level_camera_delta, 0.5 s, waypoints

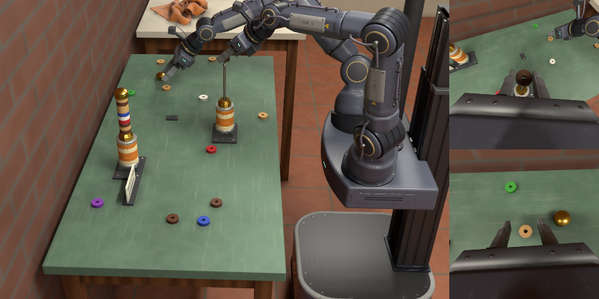R -214 938 1880, -66 75 -2, -4 0 100, 51. L -2 726 1574, -63 69 36, 50 0 86, 31. Base. Camera 1760, 0 56 83, 100 0 0

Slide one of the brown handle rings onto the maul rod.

R500500500 L505514497506500510469 B500500500
